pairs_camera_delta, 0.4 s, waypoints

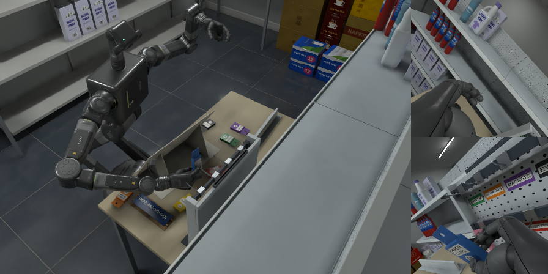R -42 136 1396, 55 -35 76, 83 20 -52, 11, tips 15 32 124, 24 59 125, 6 59 125, -10 43 56, -22 41 51. L 68 -478 1577, 12 86 -50, -97 -1 -25, 63, tips 15 -7 124, 24 -85 125, 7 -86 125, -10 -40 66, -21 -39 60. Base. Camera 1279, 0 -70 -71

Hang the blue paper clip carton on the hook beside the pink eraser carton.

R: position x=+42 y=+97 z=+54 rotation rx=+20.2 ry=+0.8 rz=+8.7 grip=-11 thumb thumb_x=+1 thumb_y=+12 thumb_z=-4 index index_x=-1 index_y=-6 index_z=-2 middle middle_x=+0 middle_y=-6 middle_z=-3 ring ring_x=+0 ring_y=+0 ring_z=+0 little little_x=+1 little_y=-1 little_z=+1 | L: position x=-1 y=-5 z=+6 rotation rx=+1.3 ry=-0.3 rz=+0.6 grip=+1 thumb thumb_x=+0 thumb_y=+0 thumb_z=+0 index index_x=+0 index_y=+0 index_z=+0 middle middle_x=+0 middle_y=+0 middle_z=+0 ring ring_x=+0 ring_y=+0 ring_z=+0 little little_x=+0 little_y=+0 little_z=+0
